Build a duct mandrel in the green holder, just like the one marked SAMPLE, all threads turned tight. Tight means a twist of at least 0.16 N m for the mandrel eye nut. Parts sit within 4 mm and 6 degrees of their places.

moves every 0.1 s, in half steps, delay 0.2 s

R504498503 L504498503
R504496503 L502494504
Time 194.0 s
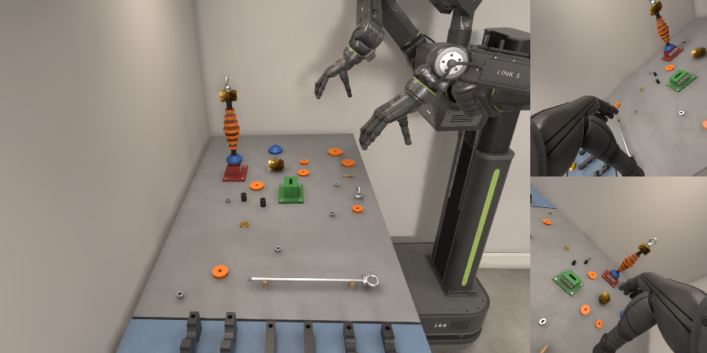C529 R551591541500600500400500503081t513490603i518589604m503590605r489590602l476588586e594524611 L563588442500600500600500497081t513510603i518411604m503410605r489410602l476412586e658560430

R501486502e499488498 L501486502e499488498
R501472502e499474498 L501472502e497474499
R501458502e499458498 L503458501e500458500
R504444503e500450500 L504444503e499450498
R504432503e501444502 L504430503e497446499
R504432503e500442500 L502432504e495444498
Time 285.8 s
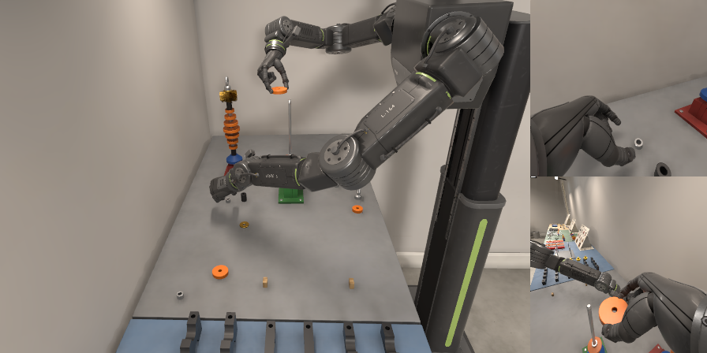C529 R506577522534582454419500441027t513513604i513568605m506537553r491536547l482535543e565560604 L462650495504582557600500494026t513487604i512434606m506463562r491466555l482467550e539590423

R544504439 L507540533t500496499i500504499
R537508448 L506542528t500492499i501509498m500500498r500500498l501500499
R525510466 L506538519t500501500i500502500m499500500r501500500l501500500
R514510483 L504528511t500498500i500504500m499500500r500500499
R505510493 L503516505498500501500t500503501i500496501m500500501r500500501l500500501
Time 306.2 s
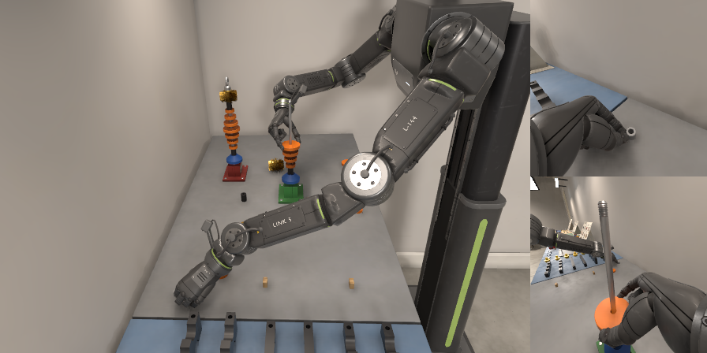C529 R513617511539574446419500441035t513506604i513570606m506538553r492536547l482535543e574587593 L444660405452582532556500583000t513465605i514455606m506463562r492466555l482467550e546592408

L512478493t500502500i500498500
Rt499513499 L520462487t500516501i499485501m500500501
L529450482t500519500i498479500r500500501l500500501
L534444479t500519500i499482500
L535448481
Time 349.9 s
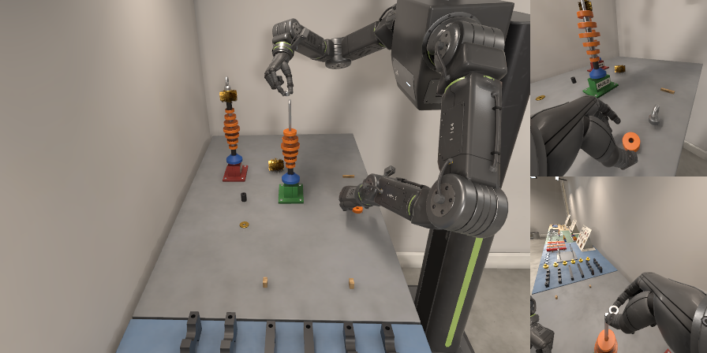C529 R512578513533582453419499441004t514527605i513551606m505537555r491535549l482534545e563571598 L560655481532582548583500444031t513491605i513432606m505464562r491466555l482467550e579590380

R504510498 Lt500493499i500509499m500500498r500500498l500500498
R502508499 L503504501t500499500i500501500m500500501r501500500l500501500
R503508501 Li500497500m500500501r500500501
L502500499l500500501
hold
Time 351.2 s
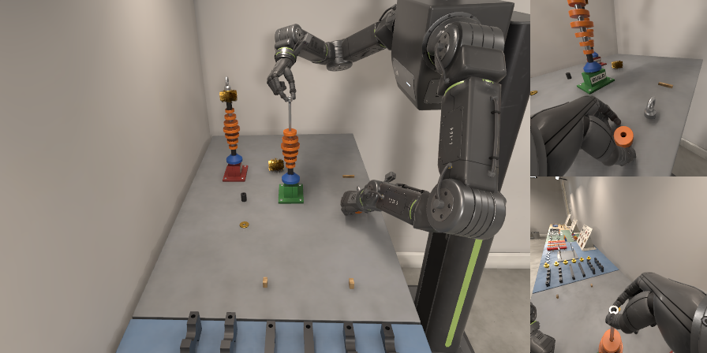C529 R513581511533582453419499441004t514527605i513551606m505537555r491535549l482534545e564573597 L562660483532582548583500444027t513488605i513434605m505464562r491466556l482467550e581593382

hold
R502530499 Lt500496500i500503500
R502562499 L502498499500502500500t500494500i500505500
R503596501 Lt500494500
R504610500e530530497 Lt500495500i500505500
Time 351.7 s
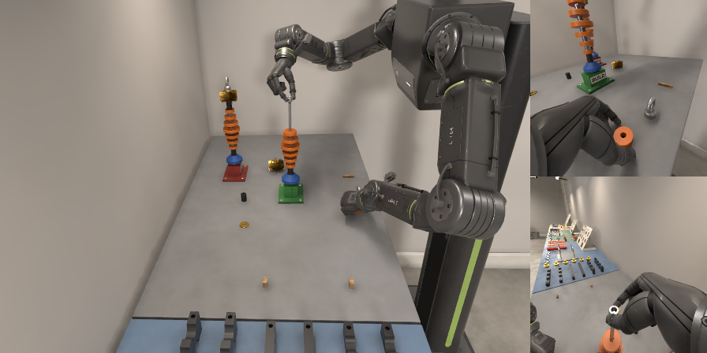C529 R513581511533582453419499441004t514527605i513551606m506537556r492535550l482534545e564573597 L562660483532582548583500444027t513488605i513434605m505464562r491466556l482467550e580593383

R504600500t500507498i501493498r500500499 L502500499t500495500i500505500
R504580500t500509498i501491497m500500499 Lt500495500i500505500
R503548501t501510498i502490497m500501498r500500498l500501499 Lt500498499i500502499
R503526501t501511497i502489496m500500498r500501498 Lt500494498i501507498m500500499r500500499l500500499
Rt501509497i501490497m500501498l500501499 Lt500489497i501511497m500500497r500500497l501500498
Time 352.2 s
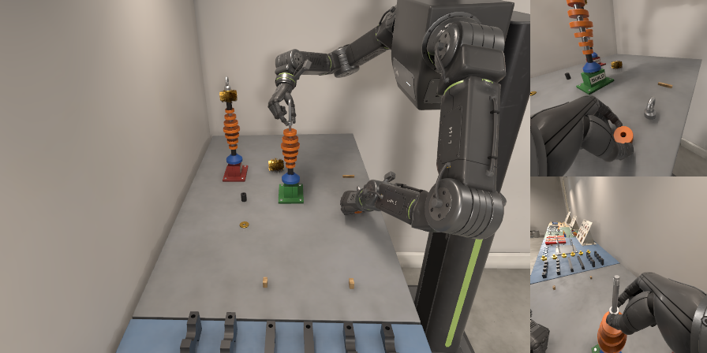C529 R513601511534582453419499441004t513527604i513551605m506537556r492535550l482534545e569579597 L562660483532582547583500444016t513481605i513440606m505464562r491466556l482467550e580593383

Rt501505498i501494498m500500499 Lt501488497i501512497
Rm500500501r500500501 Lm500500497l501500498
Rt501507498i501493498r500499501l500499501 Lm500500497r500500498l501500498
Rt500509498i501492498 Lr500500498
Rt500510498i501491497m500500499r500500499l501500500 Lm500500497r500500498l500500498
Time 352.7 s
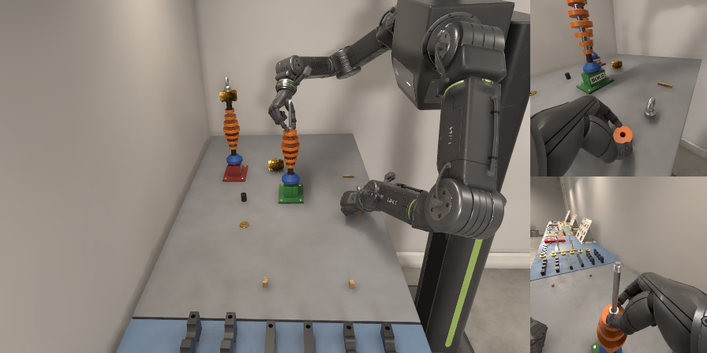C529 R513604511533582453419499441004t514527604i513550605m506538554r492536548l482535544e570580597 L562660483532582547583500444015t513479604i513441605m505463559r491466553l482467548e580593383

Rt500511497i501489496l500501499
Rt501512497i502488496 Lm500500498r500500498l500500498
Rt501509497i502491497 L500496500m500500498r500500498e493498499
Rt500503499i500497499 L500476500e489490492
Rt500499500i500501500l501499501 L498452501e482480485
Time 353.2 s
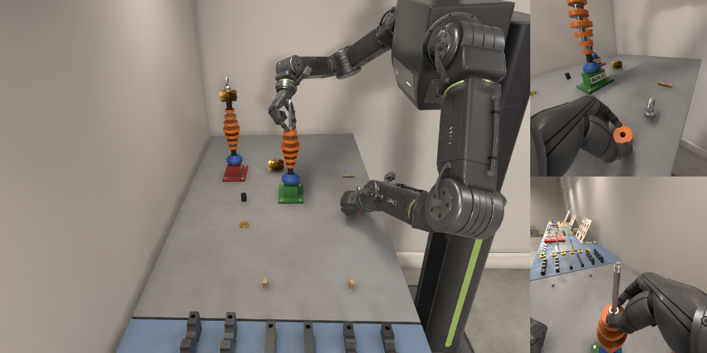C529 R513604511533582453419499441004t514527605i513550605m506537554r492536548l482535544e570580597 L562660483532582547583500444015t513479604i513441605m505463556r492466551l482467546e580593383

R500498500t499499500i499502500 L490422503500502500500m500499499r500499498l500499499
R498498505t500498500i500502500 L477400504
R486496521t500497500i500503500 L458390507500504500500
R471496543t500494500i500506500m500500502r500500501l500500501 L440386510500506500500
R457500571t499490500i499511500m500499504r500500503l500499502 L425390514500508500500
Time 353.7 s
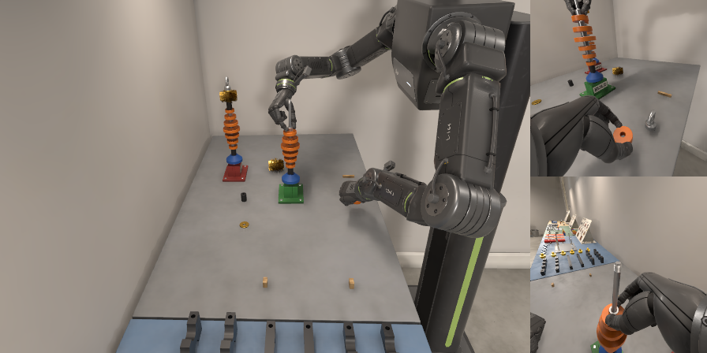C529 R513604511533582453419499441007t514526605i513552605m506537554r492536548l482534544e570580597 L560650484533582547582500443015t513479604i512441605m505463553r492466548l482466544e576589380

R451508590500502500500t499486500i500514500m500500505r500499503l501498503 L416392517500508500500
R456530604500506500500t499484500i500516500m500500505r500497504 L412394519500508500500
R467552607502508499500t499483500i500517500m500500504r500498503l500499502 L409396518501508502500e412432514
R479570607502510499500t500485500i500514500m500500503r500499503 L409396518501508502500
R485582606502512499500l500500501 L407398517500508500500
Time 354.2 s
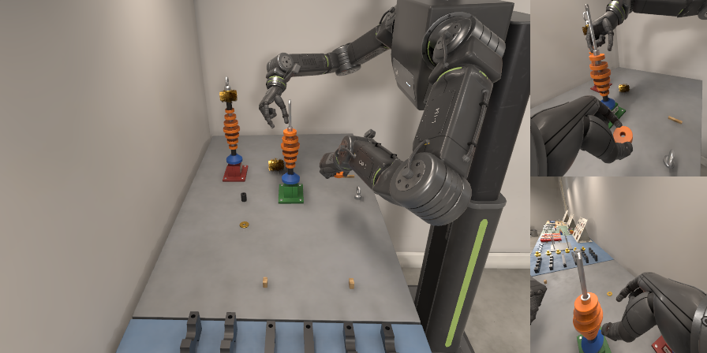C529 R505605525533582453418500442030t513510605i513568606m506537559r492534551l483532547e571577599 L545628486534582545580500440015t513479604i512441605m505462553r492466548l482466543e560579379

R489586604501512502500t500496499l500500501 L407396517500508500500
R489588602501512502500r500501501 L407396517500508500500
R489590602503512501500 L407396517502508499500
R490592599502512499500l500501501 L407396517502506499500
R495594587502512499500r500500501 L409396520503506501500
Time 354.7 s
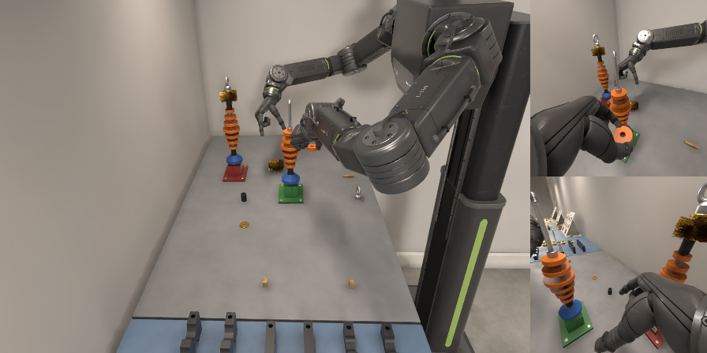C529 R501619544530581451415500448051t513496605i513582606m506537562r492533554l482532549e578579601 L528610489536582543577500436015t513479604i512441605m505462553r492466548l482466543e545564382

R501596568503510501500 L413394525501506502500
R507590537503508501500 L431396536501506502500
R510574510 L451402547
R511550496 L484424554500504500500e459464550
L509448554e466470546
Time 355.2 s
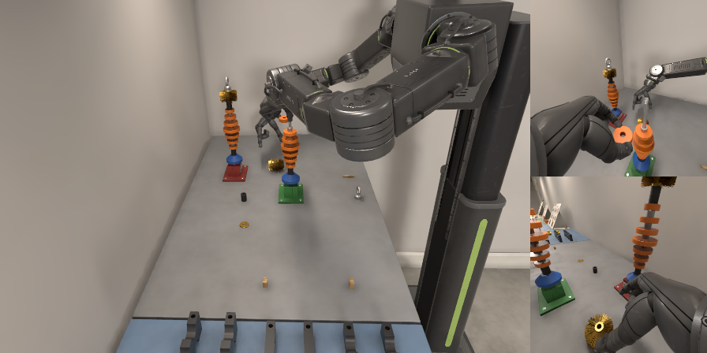C529 R499640562526581448411500455051t513496604i513582606m506537562r492534556l482533550e578584597 L507588494539582542574500432015t513479604i512441605m505462553r492466548l482466543e535554389

L518472538
hold
hold
hold
hold
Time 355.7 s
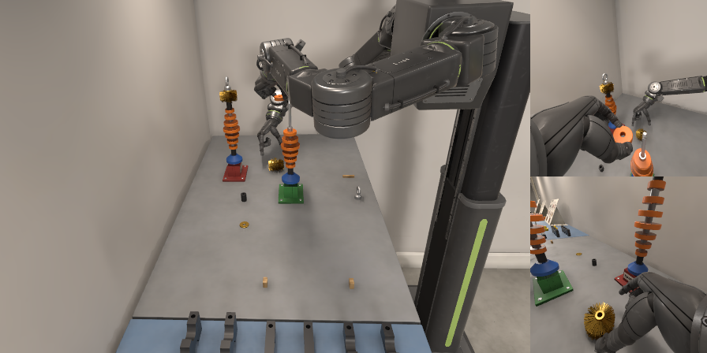C529 R500646562526582449410500456051t513496604i513582606m506537562r492534556l482533550e579587595 L506577503539582541572500431015t513479604i512441605m505462553r492466548l482466543e529548397

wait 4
R501498497 L504498498
hold
hold
hold
L517498511
L532500526
L541502537
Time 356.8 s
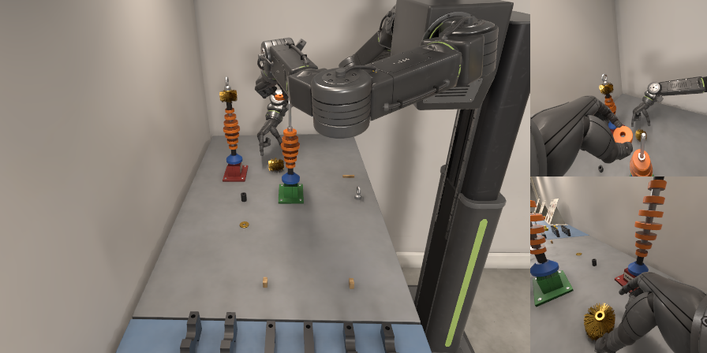C529 R500646562526582449410501456051t513496604i513582606m506537562r492534556l482533550e578587595 L507577503539582541572500431015t513479604i512441605m505462553r492466548l482466543e528548397

L541506537
L530508525
L518512513t500489498r500499499l500499499
L508512502
L504510498
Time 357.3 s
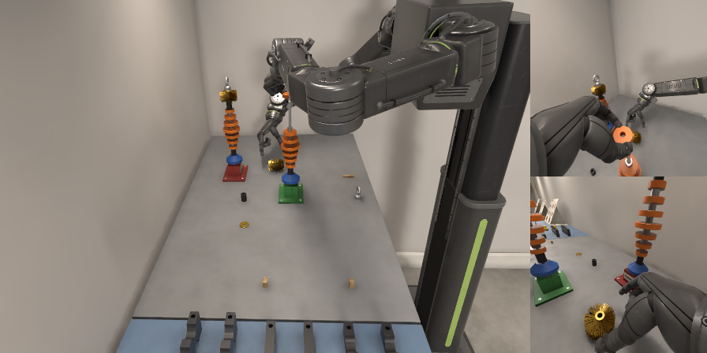C529 R500646562526582449410501456051t513496604i513582606m506537562r492534556l482533550e578587595 L512578509539582541572500431015t513479604i512441605m505462553r492466548l482466543e526549401

L504510498
L504508498
L504506498
hold
hold
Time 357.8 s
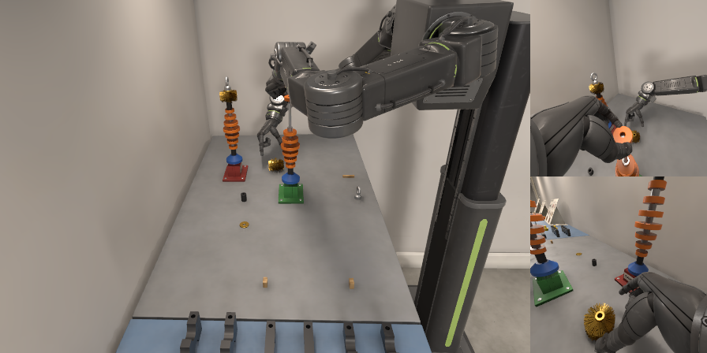C529 R500646562526582449410501456051t513496604i513582606m506537562r492534556l482533550e578587595 L513580510539582541572500431015t512479604i512441605m505462553r492465547l482465542e526550401

hold
L502526499
L502556499
L502582499
L503594496
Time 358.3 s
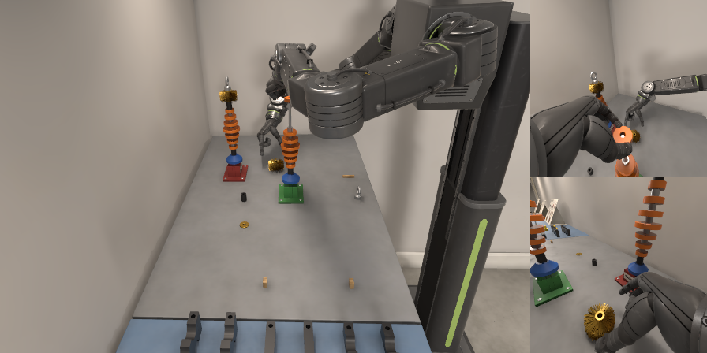C529 R500646562526582449410501456051t513496604i513582606m506537562r492534556l482533550e578587595 L513581510539582541572500431015t512479604i512441605m505462553r492465547l482465542e527551401

L503586496e510540501
L503570496
L504542498
L504522498
hold
